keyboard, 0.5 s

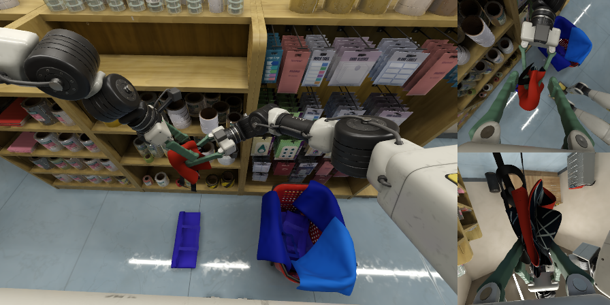R -138 523 346, -87 17 -47, 48 0 -88, 8. L -129 456 352, 40 89 21, 49 -1 -87, 70. Camera 1484, 0 81 59, 100 0 0

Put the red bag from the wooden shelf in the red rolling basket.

R> d52 f21 w20 i1 l2 x3 L> a28 r42 s9 q1
